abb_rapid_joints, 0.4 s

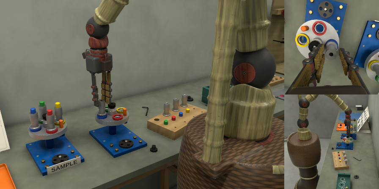R joints -23 11 34 94 0 41 -171, 525 211 178, 0 -1 -100, -24 97 0, 36. Torso joints 268. Base. Camera -416 675 618, 76 -53 -37, -57 -82 1
MoveAbsJ [-23.1,11.4,34.0,94.0,-0.3,40.6,-170.7], vmax, fine, tool0;
g_MoveTo 36.3;
Set_torso [267.7];
Set_base [0.0,0.0,0.0];

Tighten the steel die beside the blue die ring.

g_MoveTo 0.3;
Set_base [-0.1,0.1,0.0];
